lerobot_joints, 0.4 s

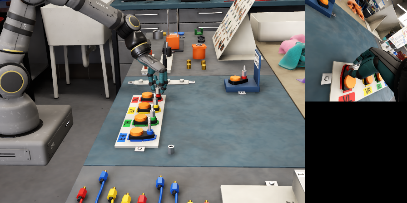R joints -31 15 -1 109 -45 50 94, 477 134 44, -1 0 -100, 80 -60 0, 13, tips 13 22 104, 13 58 105, 6 38 59. Torso joints 470. Base. Camera 574 -1055 469, -9 93 -37, 100 8 -4
{"j1.pos": -31.0, "j2.pos": 14.5, "j3.pos": -1.4, "j4.pos": 108.9, "j5.pos": -45.1, "j6.pos": 50.4, "j7.pos": 94.4, "grip.pos": 17, "thumb_x.pos": 13.2, "thumb_y.pos": 21.6, "thumb_z.pos": 104.3, "index_x.pos": 13.2, "index_y.pos": 57.6, "index_z.pos": 105.2, "middle_x.pos": 5.5, "middle_y.pos": 37.5, "middle_z.pos": 59.2, "t1.pos": 469.7, "forward.pos": 0.0, "left.pos": 0.0, "turn_left.pos": 0.0}

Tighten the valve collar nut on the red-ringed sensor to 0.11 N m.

{"j1.pos": -15.8, "j2.pos": 5.9, "j3.pos": 3.5, "j4.pos": 120.2, "j5.pos": -24.7, "j6.pos": 19.3, "j7.pos": 33.1, "grip.pos": 17, "thumb_x.pos": 12.9, "thumb_y.pos": 21.6, "thumb_z.pos": 104.4, "index_x.pos": 13.0, "index_y.pos": 57.8, "index_z.pos": 105.3, "middle_x.pos": 5.5, "middle_y.pos": 36.5, "middle_z.pos": 62.2, "t1.pos": 469.6, "forward.pos": -0.2, "left.pos": -0.1, "turn_left.pos": 0.0}
